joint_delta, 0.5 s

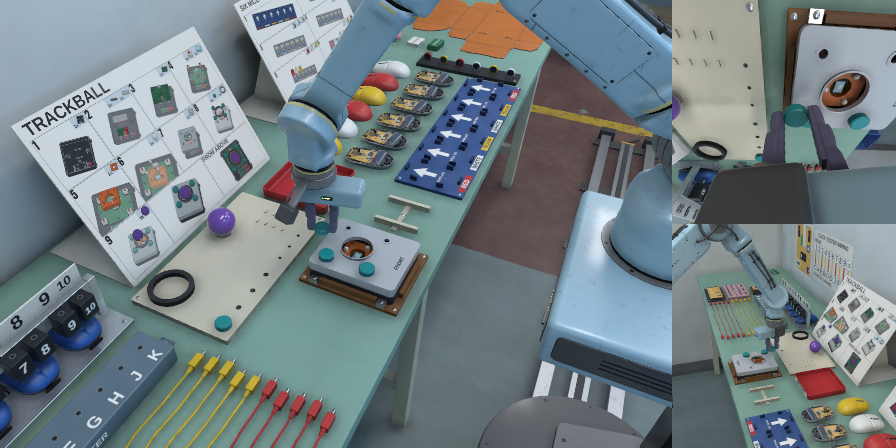R joints -21 48 -9 103 4 35 70, 563 134 84, 0 0 -100, -97 -26 0, 24. Torso joints 580. Camera 218 754 680, 34 -68 -65, -90 -44 0

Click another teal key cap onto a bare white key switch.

R557485510569517441463492
